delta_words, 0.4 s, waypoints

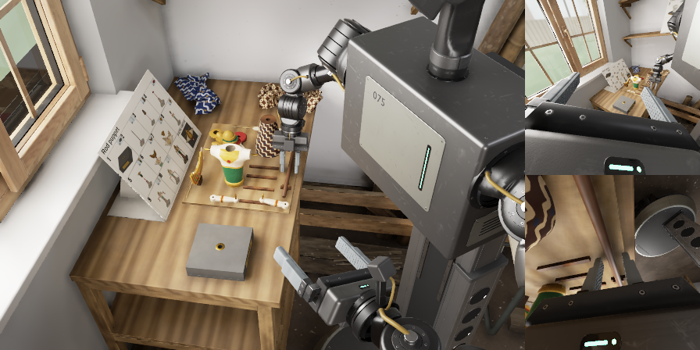R 32 1175 1254, -6 94 -34, 98 0 -18, 34. L 47 637 496, -50 7 86, 81 39 44, 110. Base. Camera 1941, -3 69 72, 100 5 0

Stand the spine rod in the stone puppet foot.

R tipright 1 close 34 L left 1 B500500500
